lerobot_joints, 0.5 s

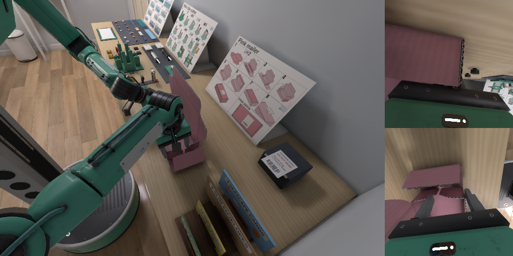R joints 25 42 -47 104 42 -85 -54, 512 -264 53, 12 0 -99, -98 -13 -12, 73. L joints 22 13 -68 94 -21 -77 77, 530 3 28, 74 8 -67, -10 99 0, 15. Torso joints 826. Base. Camera 421 -621 569, 26 63 -74, 94 -32 5
{"right_j1.pos": 24.7, "right_j2.pos": 42.4, "right_j3.pos": -47.3, "right_j4.pos": 103.7, "right_j5.pos": 41.6, "right_j6.pos": -84.6, "right_j7.pos": -54.0, "right_grip.pos": 66, "left_j1.pos": 21.7, "left_j2.pos": 13.1, "left_j3.pos": -68.0, "left_j4.pos": 94.1, "left_j5.pos": -21.2, "left_j6.pos": -77.5, "left_j7.pos": 77.4, "left_grip.pos": 14, "t1.pos": 826.1, "forward.pos": 0.0, "left.pos": 0.0, "turn_left.pos": 0.0}

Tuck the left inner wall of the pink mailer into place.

{"right_j1.pos": 25.0, "right_j2.pos": 41.8, "right_j3.pos": -47.6, "right_j4.pos": 102.2, "right_j5.pos": 42.4, "right_j6.pos": -85.0, "right_j7.pos": -54.5, "right_grip.pos": 65, "left_j1.pos": 20.7, "left_j2.pos": 11.6, "left_j3.pos": -67.3, "left_j4.pos": 91.2, "left_j5.pos": -23.9, "left_j6.pos": -78.5, "left_j7.pos": 80.6, "left_grip.pos": 13, "t1.pos": 823.9, "forward.pos": 0.0, "left.pos": -0.1, "turn_left.pos": 0.0}
